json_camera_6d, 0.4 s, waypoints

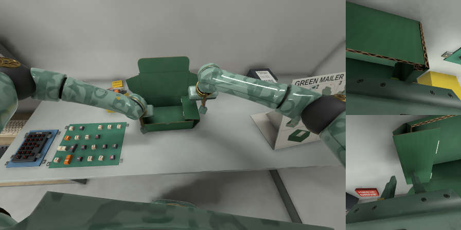R 117 -65 625, -2 26 97, -100 8 -4, 39. L -143 -3 670, -3 12 99, -100 7 -4, 9. Base. Head 6 54. Camera 561, 0 -59 -81
{"right": {"position": [0.117, -0.065, 0.625], "rotation": [0.092, 0.963, -0.253, -0.996, 0.084, -0.041], "gripper": 0.039}, "left": {"position": [-0.143, -0.003, 0.670], "rotation": [0.071, 0.990, -0.119, -0.997, 0.067, -0.043], "gripper": 0.009}, "base": [0.000, 0.000, 0.000], "head": [0.105, 0.944]}

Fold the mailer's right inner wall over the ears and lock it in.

{"right": {"position": [0.080, -0.051, 0.636], "rotation": [0.084, 0.987, -0.135, -0.996, 0.078, -0.045], "gripper": 0.040}, "left": {"position": [-0.144, 0.002, 0.677], "rotation": [0.066, 0.993, -0.099, -0.997, 0.063, -0.037], "gripper": 0.008}, "base": [0.000, 0.000, 0.000], "head": [0.105, 0.944]}
